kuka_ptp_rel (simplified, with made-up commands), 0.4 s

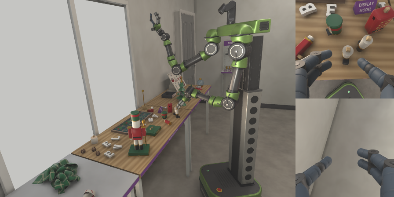R joints 32 55 112 -1 -30 -30, 559 -469 1835, 27 21 94, -57 82 -2, 48, tips 0 -33 145, 12 31 146, -12 32 146. L joints -49 1 102 37 -66 81, 402 -212 976, 48 -38 -79, -63 -77 -1, 48, tips 0 33 145, 12 -32 147, -12 -32 147. Torso joints 741. Base. Camera 790 1430 1597, -5 -95 -30, -99 8 -9

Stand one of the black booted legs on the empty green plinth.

R: PTP_REL {A1 0.57, A2 -5.91, A3 2.41, A4 -4.61, A5 -15.57, A6 -9.39}
L: PTP_REL {A1 -0.19, A2 0.35, A3 -0.62, A4 -0.03, A5 0.33, A6 -0.02}
L: GRIP(47.8)
